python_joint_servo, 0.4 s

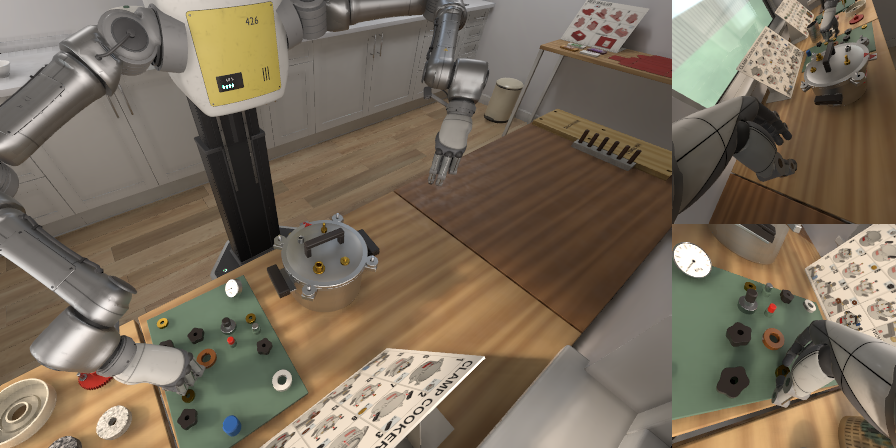R joints 32 69 -53 89 93 -42 -38, 583 -450 13, -7 -8 -99, 61 78 -10, 8, tips 17 34 122, 18 68 123, 7 47 79, -11 44 70. L joints 71 80 -82 118 89 -35 -2, 603 270 232, 0 0 -100, -57 82 0, 32, tips 15 -27 135, 26 -74 136, 7 -75 136, -11 -43 71. Torso joints 801. Base. Camera 956 -342 703, -55 44 -71, 61 79 2
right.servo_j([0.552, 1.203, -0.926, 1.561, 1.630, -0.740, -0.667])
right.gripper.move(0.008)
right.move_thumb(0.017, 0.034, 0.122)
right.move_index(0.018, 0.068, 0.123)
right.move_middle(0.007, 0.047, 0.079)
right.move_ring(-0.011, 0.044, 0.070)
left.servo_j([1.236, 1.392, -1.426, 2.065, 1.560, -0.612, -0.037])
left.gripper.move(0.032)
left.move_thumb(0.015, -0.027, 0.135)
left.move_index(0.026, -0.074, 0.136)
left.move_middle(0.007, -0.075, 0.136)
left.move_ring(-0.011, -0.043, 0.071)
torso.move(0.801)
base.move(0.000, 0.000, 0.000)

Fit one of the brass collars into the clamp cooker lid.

right.servo_j([0.555, 1.213, -0.923, 1.576, 1.628, -0.745, -0.654])
right.gripper.move(0.000)
right.move_thumb(0.017, 0.040, 0.121)
right.move_index(0.019, 0.063, 0.122)
right.move_middle(0.007, 0.047, 0.076)
right.move_ring(-0.011, 0.045, 0.067)
left.move_thumb(0.014, -0.027, 0.134)
left.move_middle(0.007, -0.075, 0.135)
